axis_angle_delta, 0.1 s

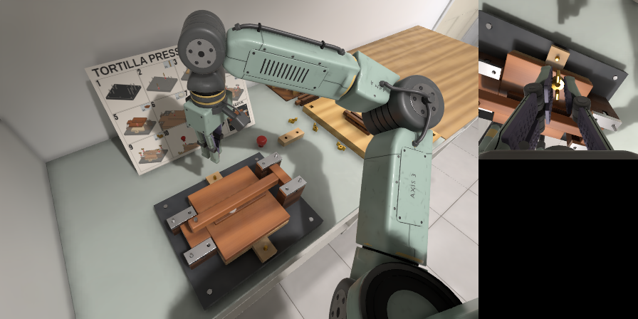R 616 170 1039, 0 -1 -100, 65 -76 1, 13. Base. Camera 261 218 1444, 60 -19 -78, -26 -96 3

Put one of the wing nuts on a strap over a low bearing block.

position: -4.0 4.7 -0.1; rotation: 0.04 0.02 -1.00 10.2; gripper: 0.0
base: 0.0 0.0 0.0
